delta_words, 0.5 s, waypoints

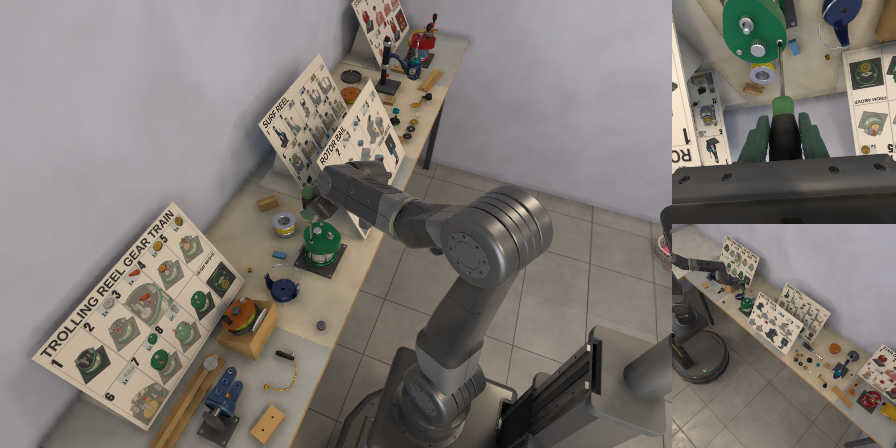R -59 780 691, -53 77 35, -54 1 -84, 32. Base. Camera 1822, 0 77 64, 100 0 0

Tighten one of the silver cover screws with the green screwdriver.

R left 1 down 1 near 1 cw 13 close 10 B500500500
